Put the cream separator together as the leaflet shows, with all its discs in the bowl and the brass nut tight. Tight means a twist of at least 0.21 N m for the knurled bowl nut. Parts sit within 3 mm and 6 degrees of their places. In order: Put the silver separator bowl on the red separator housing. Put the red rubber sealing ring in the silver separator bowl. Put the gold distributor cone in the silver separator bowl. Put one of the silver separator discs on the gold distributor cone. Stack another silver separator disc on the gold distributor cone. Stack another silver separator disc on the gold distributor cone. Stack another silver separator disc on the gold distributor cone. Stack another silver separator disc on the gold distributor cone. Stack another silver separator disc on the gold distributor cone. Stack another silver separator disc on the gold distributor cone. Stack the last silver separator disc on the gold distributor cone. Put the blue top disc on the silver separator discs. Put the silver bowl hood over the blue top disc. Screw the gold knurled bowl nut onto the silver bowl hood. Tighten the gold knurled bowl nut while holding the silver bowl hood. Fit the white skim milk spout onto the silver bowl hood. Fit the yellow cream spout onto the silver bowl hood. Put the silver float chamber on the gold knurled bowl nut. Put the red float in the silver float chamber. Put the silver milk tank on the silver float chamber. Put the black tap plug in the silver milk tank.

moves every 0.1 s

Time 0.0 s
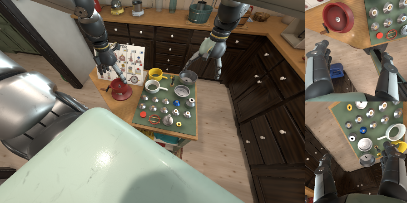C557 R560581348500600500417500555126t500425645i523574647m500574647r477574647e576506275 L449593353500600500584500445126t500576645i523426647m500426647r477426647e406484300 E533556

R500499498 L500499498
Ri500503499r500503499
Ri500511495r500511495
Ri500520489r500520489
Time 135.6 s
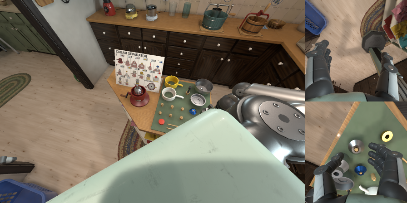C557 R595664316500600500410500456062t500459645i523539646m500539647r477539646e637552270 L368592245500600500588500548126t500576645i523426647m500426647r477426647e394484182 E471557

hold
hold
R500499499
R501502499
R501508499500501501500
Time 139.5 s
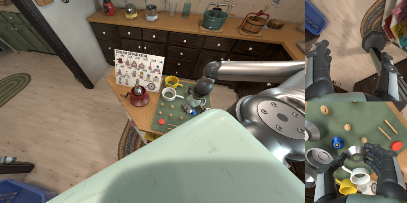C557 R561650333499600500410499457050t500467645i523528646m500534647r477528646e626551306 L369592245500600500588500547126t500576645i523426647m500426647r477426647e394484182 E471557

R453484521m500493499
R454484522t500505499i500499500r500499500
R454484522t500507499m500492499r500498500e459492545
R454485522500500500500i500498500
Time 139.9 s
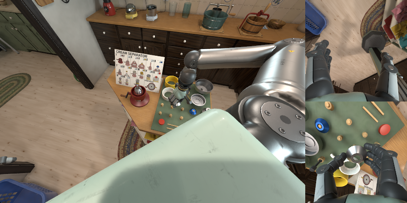C557 R540644343499600500410499457049t500467645i523527646m500534647r477528646e610550327 L369592245500600500588500547126t500576645i523426647m500426647r477426647e394484181 E471557

R453484522m500491499e454486537 Le500500501
R453484520m500493499e452480532
R453484521t500505499i500501500e451476527
R454485522m500494499r500499500e451477522
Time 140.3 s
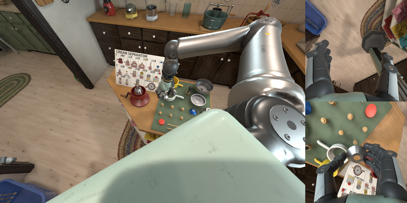C557 R520637353499600499410499457049t500467645i523527646m500534647r477528646e590541341 L369592245500600500588500548126t500576645i523426647m500426647r477426647e394483181 E471557

R455484522t500504500e450483518
R454483522r500500499e449478514
R454485521e449482511
R454484522t500504499e450489508
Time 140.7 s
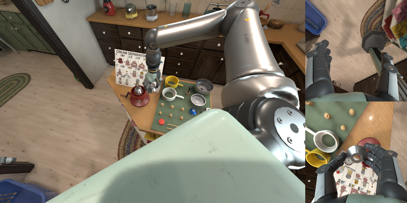C557 R499630363499600499410499457050t500467645i523528646m500534647r477528646e569532347 L369592245500600500588500547126t500576645i523426647m500426647r477426647e395484181 E471557

R454488521e449495506
R453492522e447497503
R456500521m500492499r500499501e448502501
R463510518t500505499i500499500e454510500
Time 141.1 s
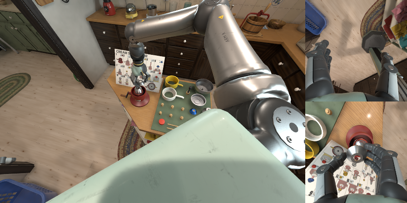C557 R479628373499600499410499457049t500467645i523528646m500534647r477528646e547530349 L369592245500600500588500547126t500576645i523426647m500426647r477426647e395483181 E471557

R475517512t500506499r500499500
R489521505
R499517501t500505499m500494499
R503507499i500501500
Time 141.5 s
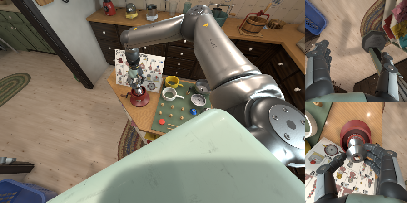C557 R474636375499600499410499457049t500467645i523527646m500534647r477528646e539536349 L369592244500600500588500547126t500576645i523426647m500426647r477426647e395483181 E471557

Rt500504499
hold
Rm500493499
R501500500t500505499m500492499
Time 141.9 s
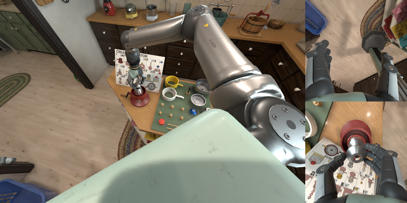C557 R474636375499600500410499457049t500467645i523528646m500534647r477528646e539536349 L369592244500600500588500548126t500576645i523426647m500426647r477426647e395483181 E471557

Rt500506499i500499500
R502504500r500499500
R501509499500500502500
R501512499
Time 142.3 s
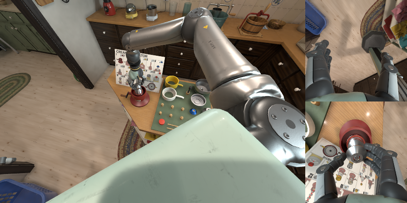C557 R474639375497600499410497457049t500467645i523527646m500534647r477528646e539538349 L369592244500600500588500547126t500576645i523426647m500426647r477426647e395483181 E471557

R502513500
R501513500
R501512499t500505499m500493499
R501511499m500494499
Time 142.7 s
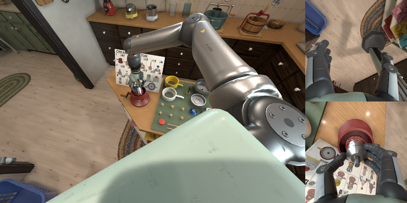C557 R474645375497600499410497457049t500467645i523527646m500534647r477528646e539541349 L369592244500600500588500547126t500576645i523426647m500426647r477426647e395483181 E471557

R502510499m500493499
R502505500
R501501500
R501499499
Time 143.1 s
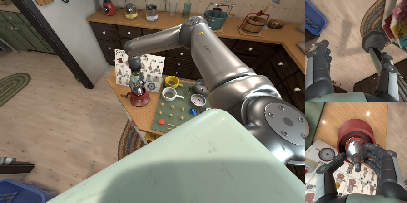C557 R474647375497600499410497457049t500467645i523527646m500534647r477528646e538543350 L369592244500600500588500547126t500576645i523426647m500426647r477426647e395483181 E471557

hold
Rt500503500m500495499r500500501
Rt500501500m500498500r500500501
Rt500499500m500501500r500500499
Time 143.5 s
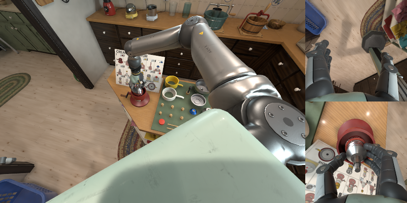C557 R474647375497600500410497457050t500466645i523527646m500534647r477528647e538543350 L369592244500600500588500547126t500576645i523426647m500426647r477426647e395483181 E471557

Ri500501500r500501499
Rt500499500i500502500m500501500
Rt500499500m500501500r500502500
Rt500497500i500504500m500503500r500504500
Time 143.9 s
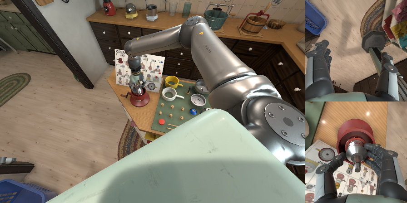C557 R474647375497600500410497457053t500465645i523529646m500536647r477529646e538543350 L369592244500600500588500548126t500576645i523426647m500426647r477426647e395483181 E471557

Rt500494500i500509500m500506500r500509500
Rt500494500i500510501r500509501
Rm500503500
Ri500504500m500500499
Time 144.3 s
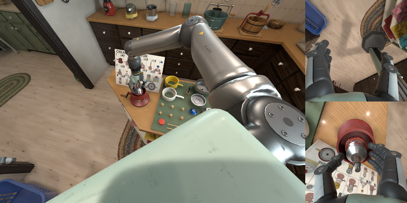C557 R474647375497600500410497457063t500459645i523539647m500540647r477539647e538543350 L369592244500600500588500547126t500576645i523426647m500426647r477426647e395483181 E471557

hold
Rm500499500r500501500
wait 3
R501497499
R501489499
R501479500
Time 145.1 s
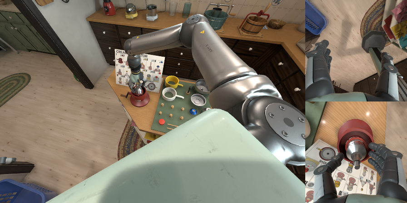C557 R474644375497600499410497456063t500459645i523539647m500540647r477539647e539542349 L369592244500600500588500547126t500576645i523426647m500426647r477426647e395483181 E471557

R502467500
R505460498e506476498
R516464494
R530475490
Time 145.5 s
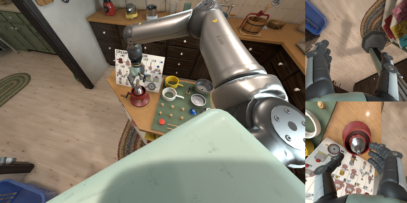C557 R479630374497600500410497456063t500459645i523539647m500540647r477539647e544533349 L369593244500600500588500548126t500576645i523426647m500426647r477426647e395483181 E471557

R544488486499501499500
R551498485
R553507483500501499500
R552513483500502500500
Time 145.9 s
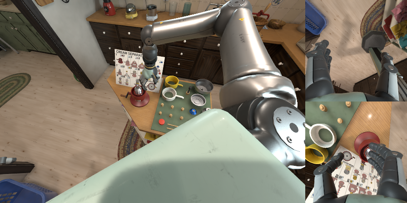C557 R499630367498600500409498458063t500459645i523539647m500540647r477539647e564532348 L369592244500600500588500548126t500576645i523426647m500426647r477426647e394483181 E471557

R550516483e544509491
R549518483500501499500e541508489
R550518483500501499500e542510486
R550518484500502499500e541512484
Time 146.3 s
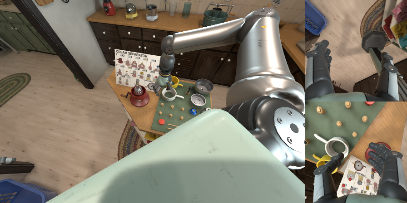C557 R521638360498600500408498460063t500459645i523539647m500540647r477539647e585536343 L369592245500600500588500548126t500576645i523426647m500426647r477426647e395483181 E471557

R550518484
R549519483500501499500
R549519483500502499500
R549518483
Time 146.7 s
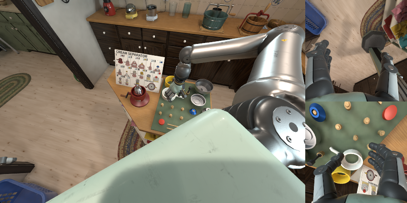C557 R542647353499600500407499462063t500459645i523539647m500540647r477539647e603543333 L369592245500600500588500548126t500576645i523426647m500426647r477426647e394484181 E471557

R549518483500501500500
R549518483500501499500
R549518484500502499500
R548518484
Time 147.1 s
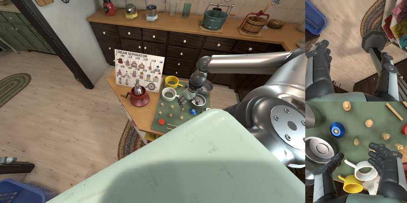C557 R564655346500600500407500464063t500459645i523539647m500540647r477539647e619550317 L369592245500600500588500548126t500576645i523426647m500426647r477426647e394484181 E471557

R547518484
R543518486501501499500
R531517489
R519516493500501500500
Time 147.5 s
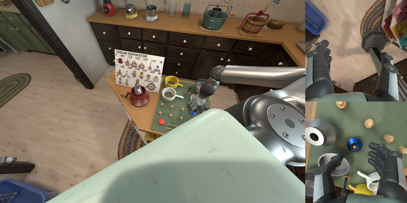C557 R580663341500600500406500465063t500459645i523539647m500540647r477539647e628553302 L368592245500600500588500548126t500576645i523426647m500426647r477426647e394484182 E471557

R508509497e501497500
hold
hold
hold
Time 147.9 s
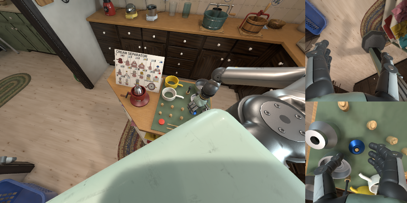C557 R581664340500600500406500465063t500459645i523539647m500540647r477539647e629552301 L369592245500600500588500548126t500576645i523426647m500426647r477426647e394483182 E471557

R500506499500501500500
R499513499500501501500
R499518500500501501500
R500520499500501501500
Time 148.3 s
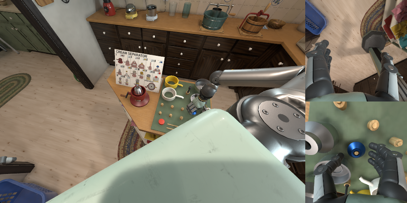C557 R581671340500600499406499467063t500459645i523539647m500540647r477539647e627553304 L369592245500600500588500548126t500576645i523426647m500426647r477426647e394483182 E471557

R500518499
R500513498
R500506499
hold
